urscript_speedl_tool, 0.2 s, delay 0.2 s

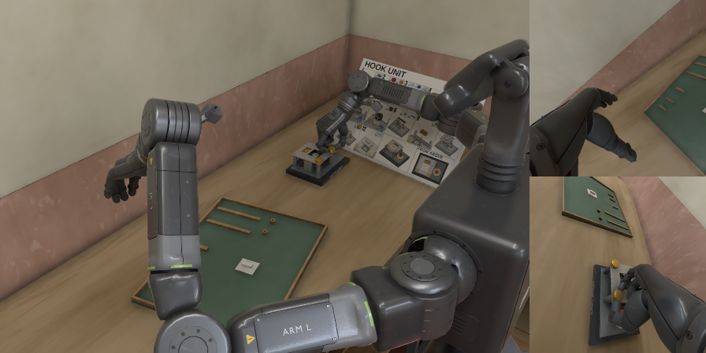R 195 780 1321, 0 100 0, -89 0 -46, 10, tips 17 30 106, 18 65 107, 6 44 63, -10 42 57, -22 42 52. L -208 519 707, 0 100 0, 78 0 -63, 96, tips 15 12 123, 21 -106 124, 4 -106 125, -13 -107 122, -28 -104 102. Base. Camera 845, -1 55 84, 100 1 0

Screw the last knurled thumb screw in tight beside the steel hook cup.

speedl(in_tool([0.005, -0.002, -0.001, 0.00, 0.01, 0.06]), a=5) # right
rq_move(255) # right
set_thumb([-0.001, 0.017, -0.009]) # right
set_index([0.000, -0.007, -0.005]) # right
set_middle([0.000, -0.001, -0.012]) # right
set_ring([0.000, 0.000, -0.010]) # right
set_little([0.002, 0.000, -0.010]) # right
speedl(in_tool([0.002, 0.004, -0.002, 0.00, 0.00, 0.00]), a=5) # left
rq_move(0) # left
set_thumb([0.000, 0.000, 0.000]) # left
set_index([0.000, 0.000, 0.000]) # left
set_middle([0.000, 0.000, 0.000]) # left
set_ring([0.000, 0.000, 0.000]) # left
set_little([0.000, 0.000, 0.000]) # left
set_base([0.000, 0.000, 0.00])
